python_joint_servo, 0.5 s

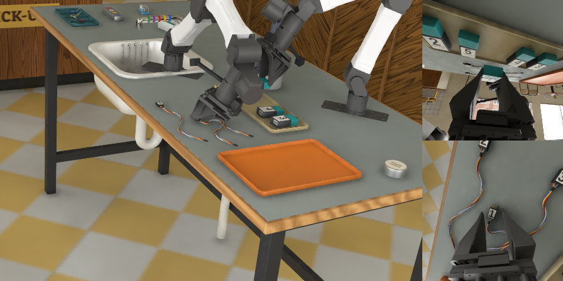R joints 43 51 63 82 107 -36, 385 -95 15, 1 -39 -92, -99 14 -7, 38. L joints 74 -16 132 34 113 31, 182 43 80, 50 -34 -80, 59 81 3, 38. Camera 2092 467 783, -87 -26 -43, -33 94 10
right.servo_j([0.756, 0.889, 1.099, 1.426, 1.862, -0.621])
right.gripper.move(0.038)
left.servo_j([1.291, -0.282, 2.301, 0.596, 1.973, 0.536])
left.gripper.move(0.038)

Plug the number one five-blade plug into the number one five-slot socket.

right.servo_j([0.756, 0.889, 1.099, 1.427, 1.860, -0.618])
right.gripper.move(0.005)
left.gripper.move(0.028)
